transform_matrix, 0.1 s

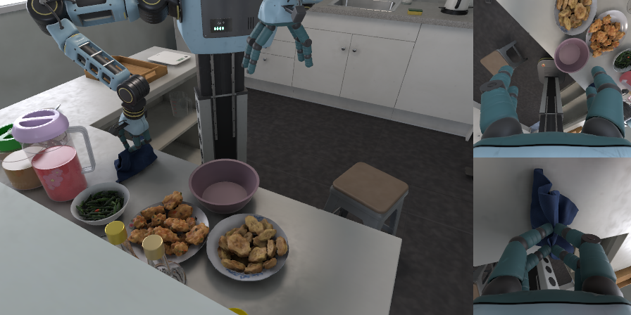R 208 -369 96, -23 -18 -96, -68 -68 29, 0, tips 19 -5 131, 19 9 131, -19 5 127, -19 -9 127. L 495 -5 435, 0 0 -100, 0 -100 0, 112, tips 19 66 131, 19 -66 131, -19 -66 131, -19 66 131. Camera 1120 -270 678, -77 21 -60, 27 96 -1
right matrix: 0.698 -0.678 -0.233 0.208 -0.716 -0.675 -0.179 -0.369 -0.036 0.292 -0.956 0.096; gripper: 0.000; thumb: 0.019 -0.005 0.131; index: 0.019 0.009 0.131; middle: -0.019 0.005 0.127; ring: -0.019 -0.009 0.127
left matrix: 1.000 0.001 -0.001 0.495 0.001 -1.000 0.002 -0.005 -0.001 -0.002 -1.000 0.435; gripper: 0.112; thumb: 0.019 0.066 0.131; index: 0.019 -0.066 0.131; middle: -0.019 -0.066 0.131; ring: -0.019 0.066 0.131

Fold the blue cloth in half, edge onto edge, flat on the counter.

right matrix: 0.703 -0.661 -0.264 0.231 -0.711 -0.664 -0.232 -0.340 -0.022 0.350 -0.936 0.072; thumb: 0.019 0.022 0.113; index: 0.019 -0.029 0.103; middle: -0.019 -0.021 0.109; ring: -0.019 0.017 0.110
left matrix: 1.000 0.001 -0.001 0.495 0.001 -1.000 0.001 -0.005 -0.001 -0.001 -1.000 0.435
